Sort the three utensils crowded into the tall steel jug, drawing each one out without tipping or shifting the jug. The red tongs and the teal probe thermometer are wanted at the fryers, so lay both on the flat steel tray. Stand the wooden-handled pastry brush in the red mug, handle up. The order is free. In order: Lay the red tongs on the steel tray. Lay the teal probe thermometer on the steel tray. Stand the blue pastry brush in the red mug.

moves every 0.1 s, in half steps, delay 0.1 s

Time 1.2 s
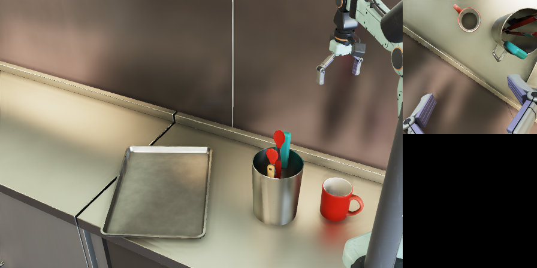C535 R581650515500600500408500461092e594602448

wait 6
R491500495498496496496
R480500491495492493500
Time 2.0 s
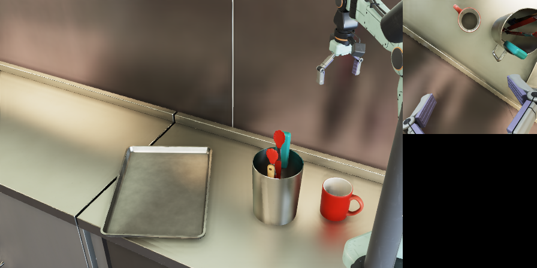C535 R581650515500600500408500461092e594602448

R462500483490484485500e450508506
R448498477486478480500
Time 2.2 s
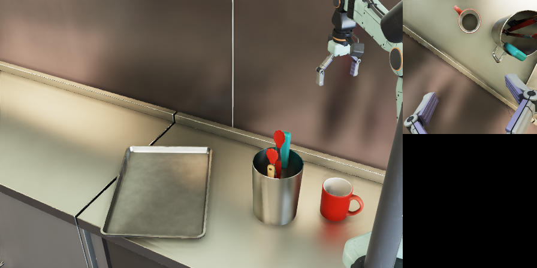C535 R580650514502600499409501459088e593602448

R435500469484472475500
R428502465484470472500
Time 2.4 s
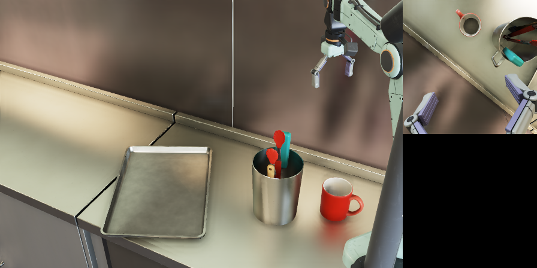C535 R576650512507600495411504454088e588603449

R429508466484470472500
R429514466482470471500
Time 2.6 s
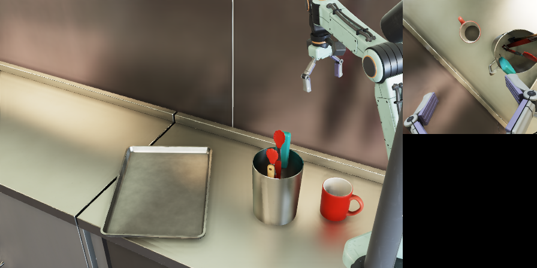C535 R570650509516598491417509445088e580605449

R429522466481470473500
R429528466481472473500
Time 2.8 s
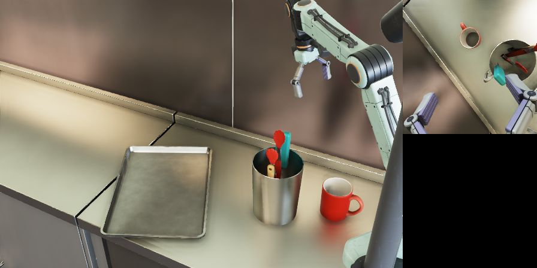C535 R563651506526596488423513437088e573607449

R429534466483472474500
R431542467484470472500
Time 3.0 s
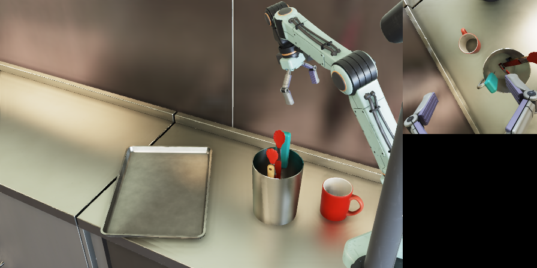C535 R557654503535592485431515430088e567610449

R431550467482470471500
R430558469481470473500
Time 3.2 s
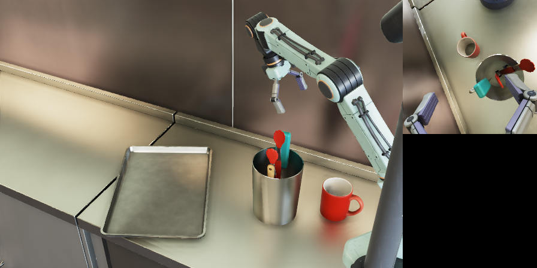C535 R551657500545588485439517423088e561614448

R432560470483472474500
R438560471483474477500
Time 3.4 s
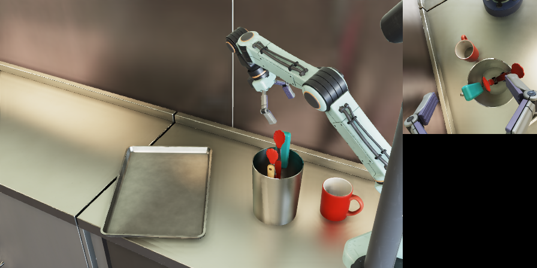C535 R544662497554583484448518416088e554619449

R451550477488480481500e449554496
R463536484491486488500e462544494
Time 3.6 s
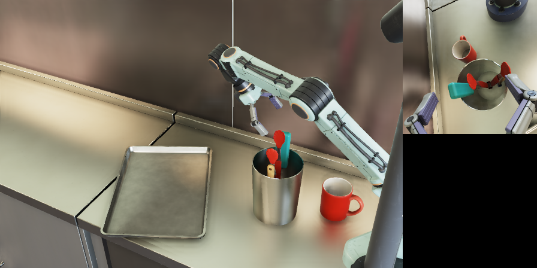C535 R538668495562577485457517411088e549624449

R480520491495492493500
hold
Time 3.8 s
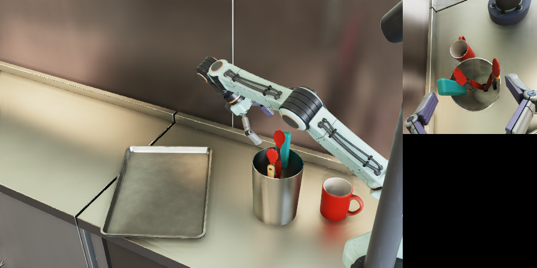C535 R535671493565574486461516409088e545629448

hold
hold
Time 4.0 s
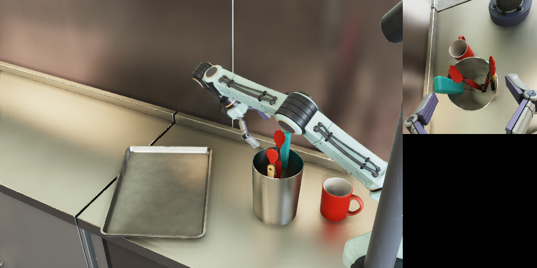C535 R534672492567573486464516408088e544630448

R506508497
R515520495
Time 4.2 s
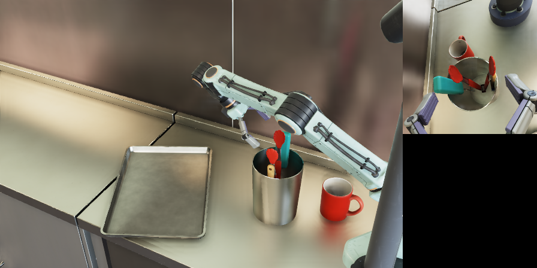C535 R534672492567573486464516408088e544630448

R521530491499502502500
R526534492
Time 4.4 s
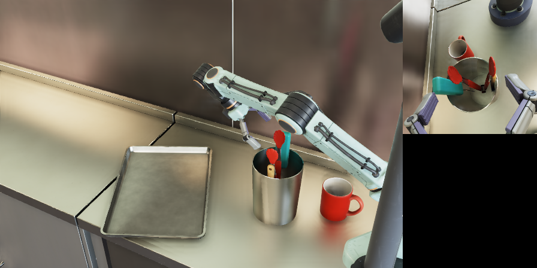C535 R535674492567573486464516408088e544630447

R526532492
R524526495
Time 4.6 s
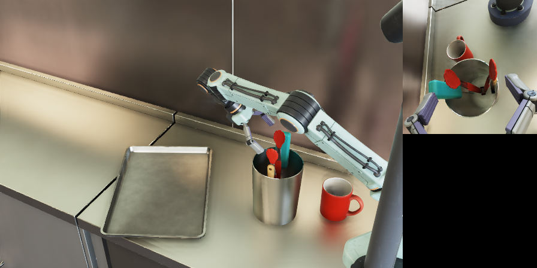C535 R537677491567573485463515408088e544628446

R515516497
hold
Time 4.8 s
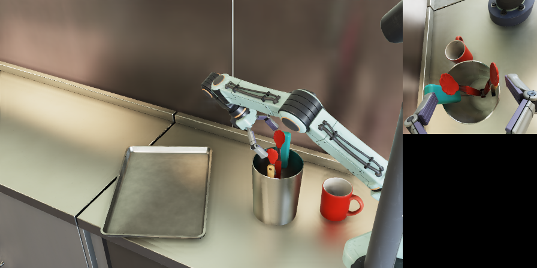C535 R539680491567573485463515408088e545627445

hold
R500500500500500500460
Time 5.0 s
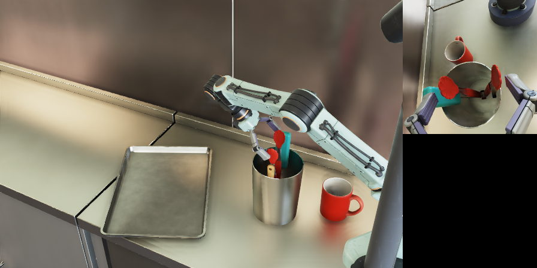C535 R540680490567573485463515408088e545627445

R500500500500500500460
R500500500500500500460
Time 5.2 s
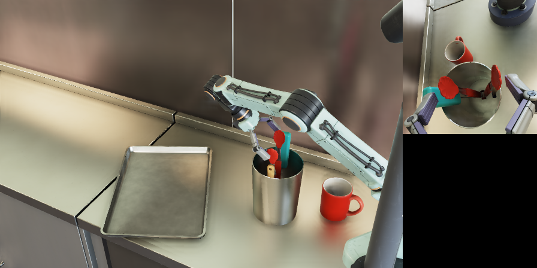C535 R540680490567573485463515408088e545627445

R500500500500500500460
R500500500500500500460
